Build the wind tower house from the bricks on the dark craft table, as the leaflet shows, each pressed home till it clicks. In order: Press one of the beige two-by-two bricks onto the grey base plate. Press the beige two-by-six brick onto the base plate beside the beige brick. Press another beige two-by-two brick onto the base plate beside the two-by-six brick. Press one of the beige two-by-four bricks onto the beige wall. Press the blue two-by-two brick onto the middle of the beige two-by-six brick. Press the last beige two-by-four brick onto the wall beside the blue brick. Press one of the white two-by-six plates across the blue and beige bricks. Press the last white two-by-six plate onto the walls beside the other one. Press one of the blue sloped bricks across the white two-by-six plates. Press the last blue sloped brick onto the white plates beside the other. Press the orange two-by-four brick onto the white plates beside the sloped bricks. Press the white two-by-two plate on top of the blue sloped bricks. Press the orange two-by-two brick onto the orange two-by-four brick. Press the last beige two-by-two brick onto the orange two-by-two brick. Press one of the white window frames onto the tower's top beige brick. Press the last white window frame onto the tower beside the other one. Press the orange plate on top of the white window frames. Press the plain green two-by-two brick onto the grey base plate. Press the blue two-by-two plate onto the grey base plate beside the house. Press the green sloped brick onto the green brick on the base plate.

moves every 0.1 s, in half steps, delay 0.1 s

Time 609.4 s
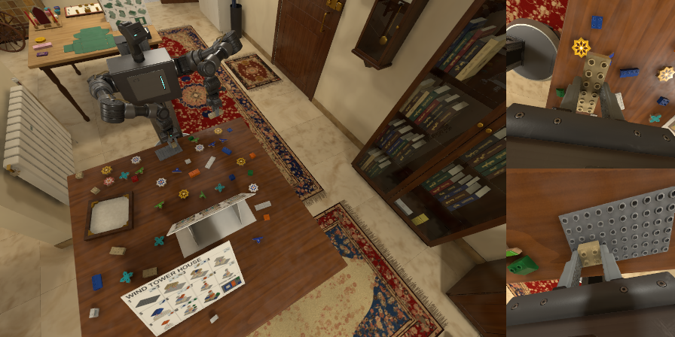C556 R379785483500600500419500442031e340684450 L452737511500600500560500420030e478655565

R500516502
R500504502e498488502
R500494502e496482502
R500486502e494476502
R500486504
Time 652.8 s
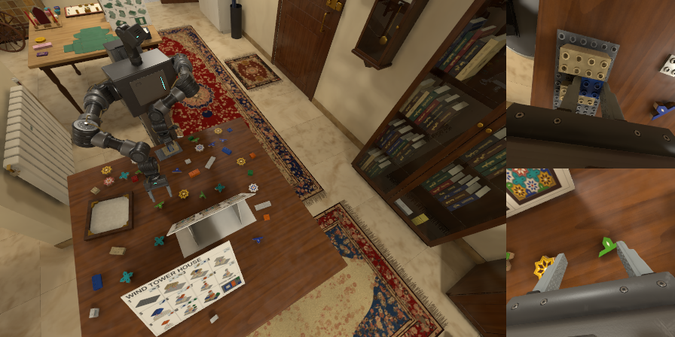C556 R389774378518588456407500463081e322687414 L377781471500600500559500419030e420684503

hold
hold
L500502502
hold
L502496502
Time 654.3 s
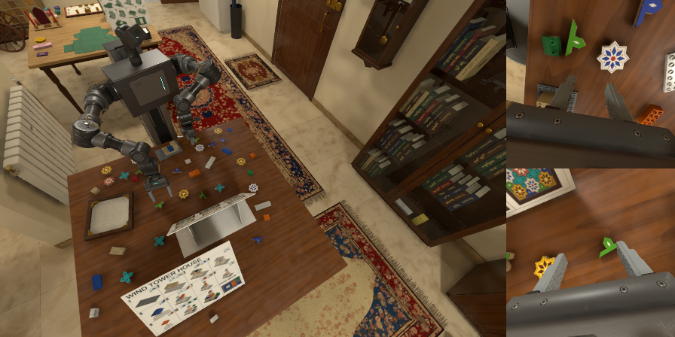C556 R389774378518588456407500463081e323687414 L414773482496600497562500422048e453675526

L629504539496496504500e572498594
L633506541496496504500
L637506539496496504500
L637508541498496504500
L635506541498496504500e534500577
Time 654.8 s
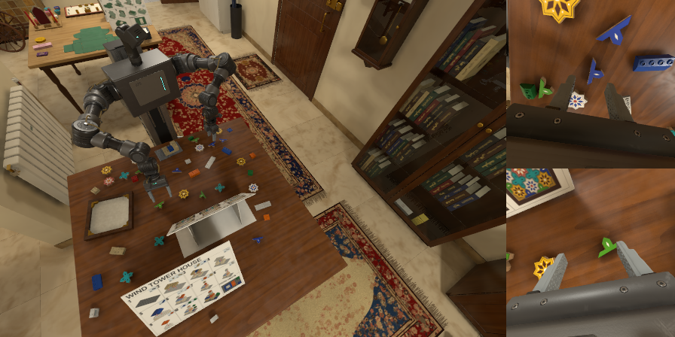C556 R389774377518588456407500463081e322687414 L444773491493600493565499424048e471677549

L631504539496496502500e530512569
L633504537496494502500e528522565
L633506539496494504500e525526555
L635506541496496504500e519528540
L637506541496496504500
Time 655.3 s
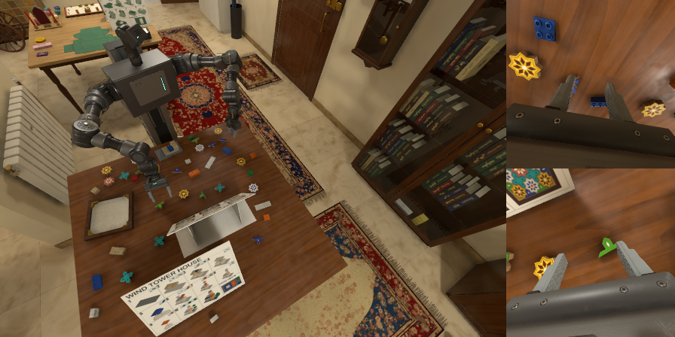C556 R389774377518588456407500463081e322687414 L481774502489599490568500427048e479682566

L635506539496496502500
L631504537496496502500e500528482
L623506535498496502500e495538458
L609508533498496504500
L583506524498496502500
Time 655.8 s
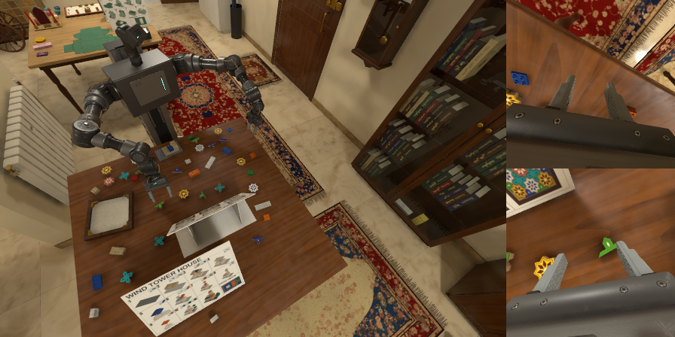C556 R389774377518588456407500463081e322687414 L511775511486598486570500429048e481690565

L556502513
L528500505
L512502500
hold
hold
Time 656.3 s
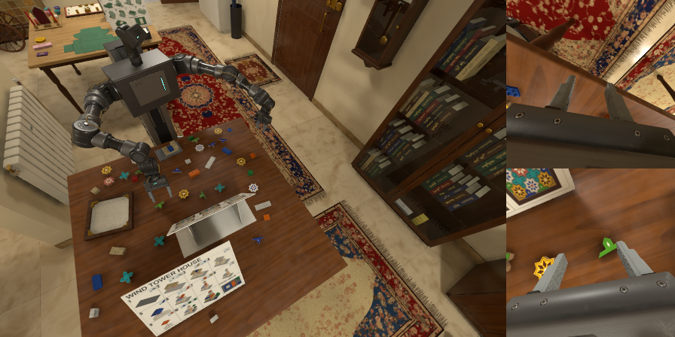C556 R389774377518588456407500463081e322687414 L527775516485598485572500430048e477697554

hold
hold
hold
L498502500
hold
hold
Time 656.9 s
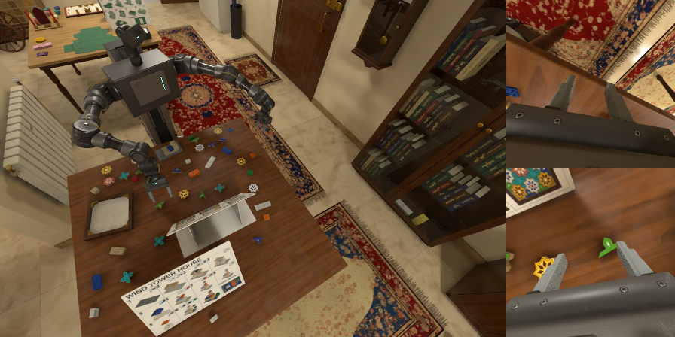C556 R389774377518588456407500463081e322687414 L527775516485598485572500430048e477697554

hold
B503500498
B512500492
B525500484
L502506494 B538499477
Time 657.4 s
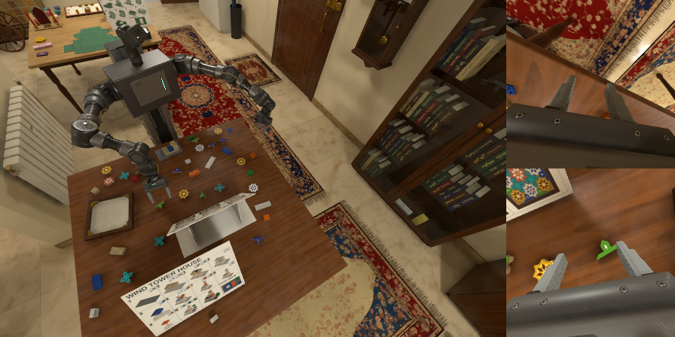C556 R388773375517588455407500464081e322687412 L528774511485598485571500429048e479697551

R502510494 L504508492 B548499470
L502506492 B556498466
B560498463
R498502498 B561498462
B559498463
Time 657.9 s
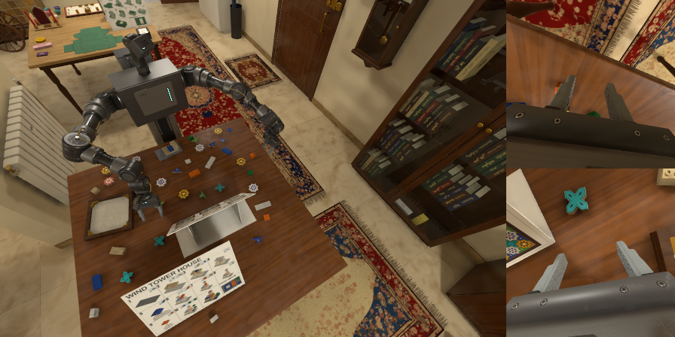C556 R382774346511588454403500476081e321687394 L538775463483598487561500421048e493697513

B555498465
B547499470
R502498504500500500500 B537499478
B524500485
R512490512 L512504514 B511500493
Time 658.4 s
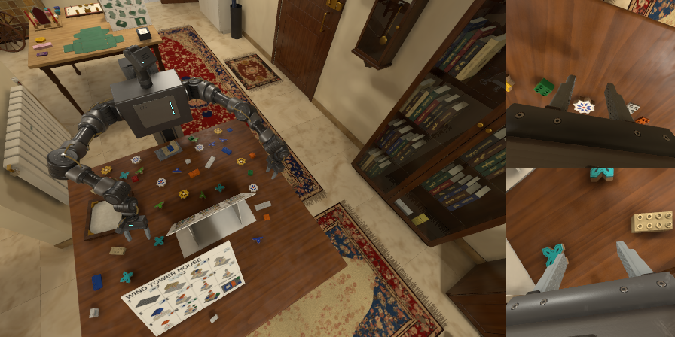C556 R373776322507589454401501487081e319687375 L540775422482598490552501415048e503698473

B508500491
B513500477
R502490514 L502498510 B521499459
B526499446
B525499449
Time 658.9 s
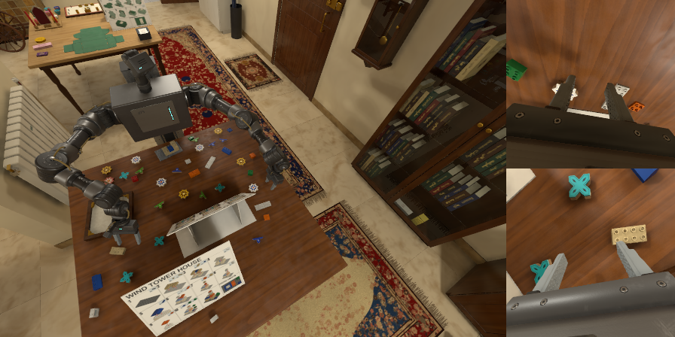C556 R360774315502588453400500496081e313684373 L537775398481598491544500410048e506697458

L494500504 B519499462
L500500514 B510500480
R510488516 L506500520
R512492512 L508504518
hold
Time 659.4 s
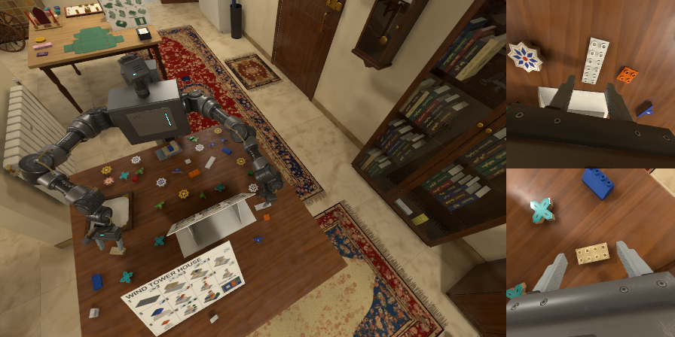C556 R345774310498588453400500505081e301684372 L529775377481598493536500407048e504697436

hold
hold
hold
hold
hold
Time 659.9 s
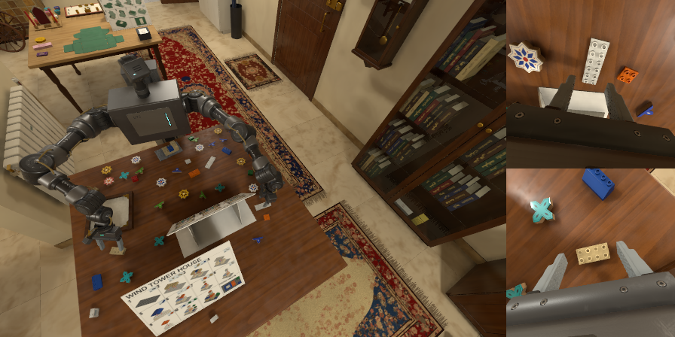C556 R345775310498588453400500505081e302684372 L528775377481598493535500407048e504697437

hold
L496502504
R500500504500500500500 L498504506
R500514506 L500520504
R502532506 L500540502
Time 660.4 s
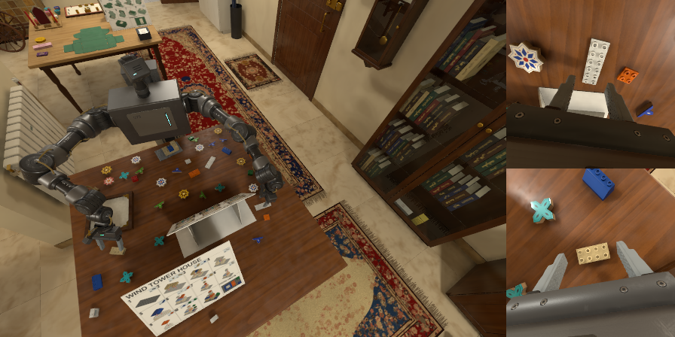C556 R344775310498588453400500505081e302684372 L528775377481598493536500407048e504697437

R502550506500498500500 L498556500
R502554504 L498560500
R500546506 L500550502
R502532508500500500460 L500536504498498500460
R504516508500500500460 L500520506498498500460
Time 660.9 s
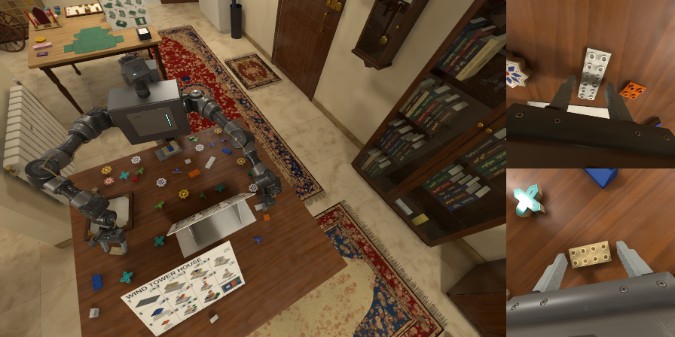C556 R344786310498588453400500504081e302691371 L528787376480598493536500407048e502705434

R504506506500500502460 L498510506500500500460
R502502506502500500460 L498504504500500500460
R502502506502500500490 L498502504500500500469
R502502506500500500490
R502502506500500500490
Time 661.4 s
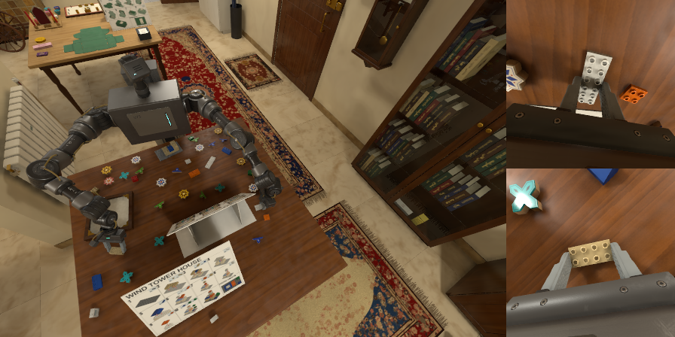C556 R344787310498588453400500504063e302692370 L528789376481598492536500407030e502707434

hold
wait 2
R504498504 L498500504
R504474504 L498474504
R506446508500498500500 L498444510
R515436530500482500500 L491428536
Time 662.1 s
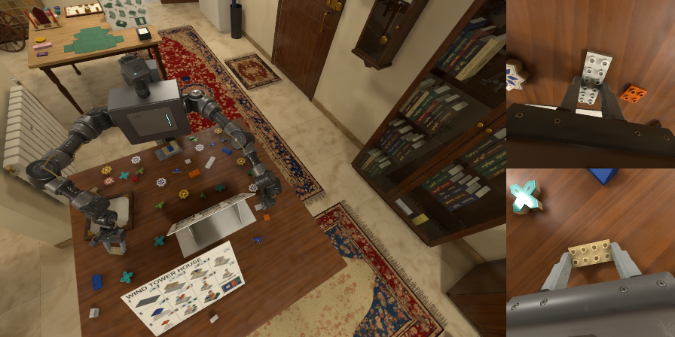C556 R344786310499588453400500503063e301691370 L528787376481598493536500407030e502706434

R531448559500464502500 L480432568
R544466583500446502500e442482515 L472442595
R552482593502436500500e438492515 L467456609
R554492599502430500500 L465466613
R554496599502430500500 L461470609
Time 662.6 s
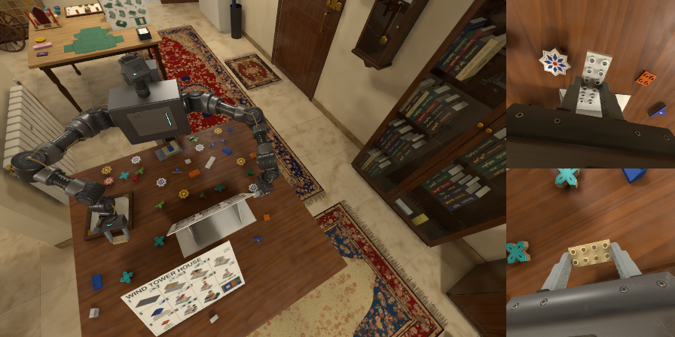C556 R351774324514588454405499470063e294681374 L523771392481598492536499407030e520691459

R554496601502430500500 L452472601500506500500e520470570
R556496603502430500500 L444476591500516502500e507462546
R554494605502430500500 L436486567502536502500e492458502
R552494603502430500500 L435494540502556502500
R552496603502430500500 L432504514502570500500
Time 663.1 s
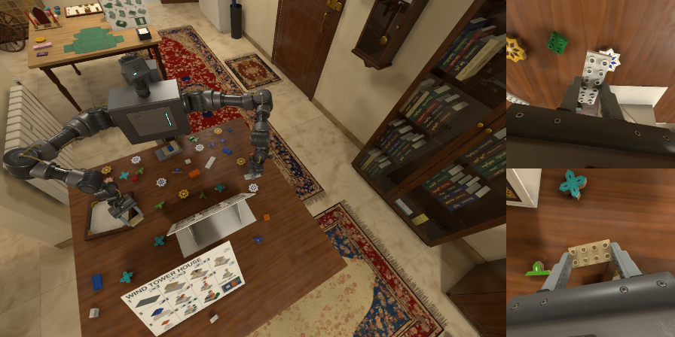C556 R364772348537588471439499421063e288680375 L510764414481598493525498403030e528686484

R552498603502428500500e480516502 L428506498502574500500
R552496605502430500500e488512500 L426508494502574500500
R550494605500430500500e494510498 L426508494502572502500
R546494603500432500500e502508498 L426508496500572502500
R542494593502438500500 L426508498500572502500
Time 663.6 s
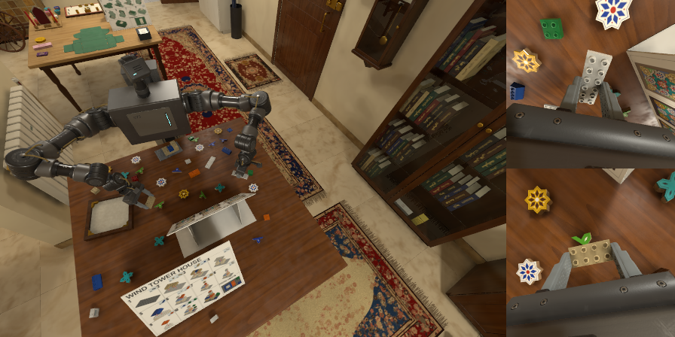C556 R375771373547588497495499400063e293679374 L492765414481598507464500407030e524682472

R532496575502450500500 L426508500500572500500
R523496553502466500500 L426508500500572500500
R513500530500482500500 L426508502500572500500e425470390
L428508502500572500500e419468392
L430508504500572500500e412470396
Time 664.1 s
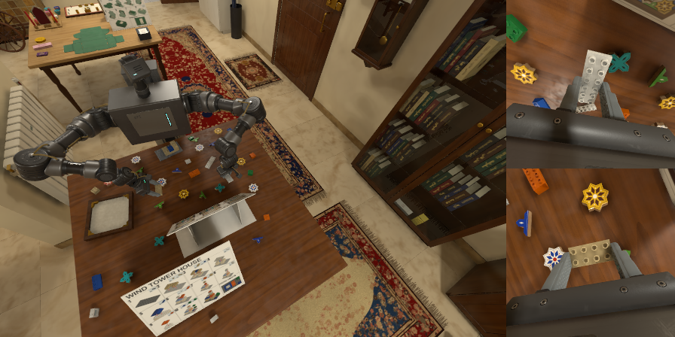C556 R382770389545588515533500405063e301678373 L473767414489598517416500446030e515678456

L430508506500572502500
L430508508500572502500
L430508510500572500500
L428508512500572500500
L428508514500572500500
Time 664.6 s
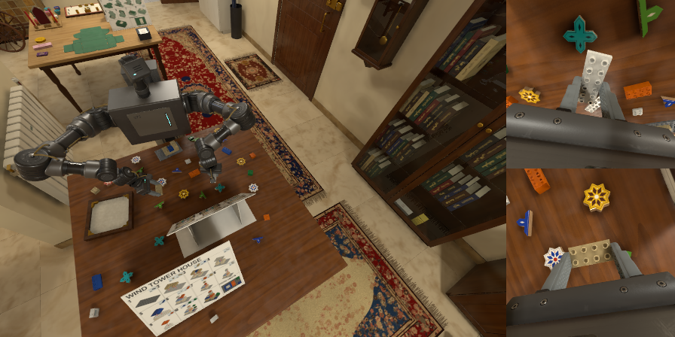C556 R382770389545588515533499406063e301678373 L454768415501598520400500506030e501674441

L432508514500572500500e382480419
L436508514500574500500
L440508515500574500500
L440508517500572500500
L440508517500568500500
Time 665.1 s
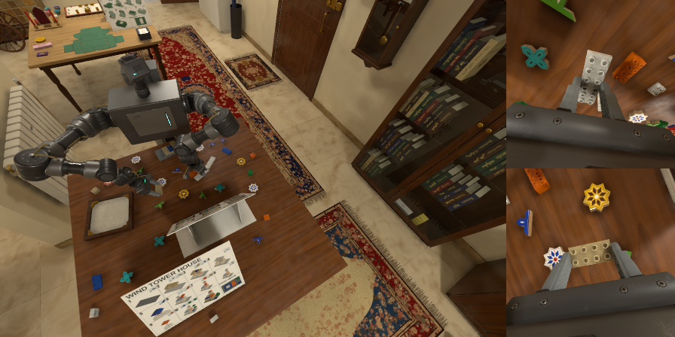C556 R382770389545588515533499406063e301678373 L436770418514598515424500565030e482670427

L442508515500564500500
L454508513500552500500
L468506509500536500500e419490476
L486504508500520502500e440490487
R504500504 Le458494491
